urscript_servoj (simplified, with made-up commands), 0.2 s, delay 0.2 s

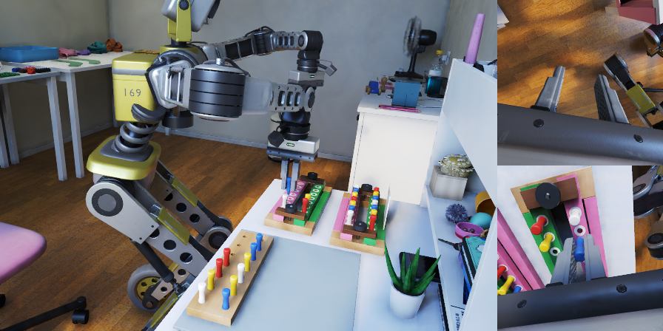R joints 109 69 -114 129 -89 81 -9, 336 -262 80, 0 0 -100, -93 38 0, 11. L joints 105 37 -92 104 104 -94 -168, 418 127 182, 0 0 -100, -83 -56 0, 39. Torso joints 228. Base. Camera 199 -1128 448, 4 94 -35, 100 -2 5
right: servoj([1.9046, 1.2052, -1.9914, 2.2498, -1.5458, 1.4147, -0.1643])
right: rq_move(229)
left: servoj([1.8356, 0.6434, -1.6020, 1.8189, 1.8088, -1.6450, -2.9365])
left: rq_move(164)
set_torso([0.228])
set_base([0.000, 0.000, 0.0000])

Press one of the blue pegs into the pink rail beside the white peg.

right: servoj([1.8903, 1.2076, -1.9973, 2.2506, -1.5632, 1.4000, -0.1630])
right: rq_move(254)
set_base([0.000, 0.000, 0.0002])
